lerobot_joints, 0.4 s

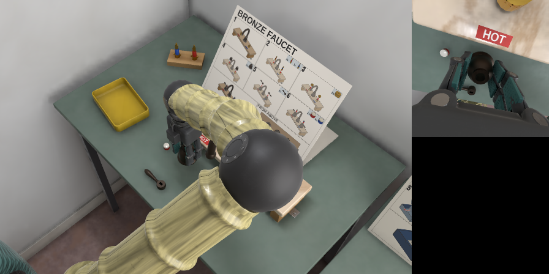R joints 150 39 18 121 -58 -52 72, 616 -300 74, 0 -1 -100, -50 -87 1, 43. Torso joints 496. Camera -13 -563 1129, 54 18 -82, 29 -96 -1
{"j1.pos": 149.7, "j2.pos": 38.5, "j3.pos": 17.9, "j4.pos": 121.2, "j5.pos": -58.4, "j6.pos": -52.2, "j7.pos": 72.5, "grip.pos": 39, "t1.pos": 496.3}

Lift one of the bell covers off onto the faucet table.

{"j1.pos": 146.4, "j2.pos": 37.7, "j3.pos": 16.7, "j4.pos": 122.1, "j5.pos": -61.5, "j6.pos": -47.8, "j7.pos": 74.7, "grip.pos": 30, "t1.pos": 495.5}
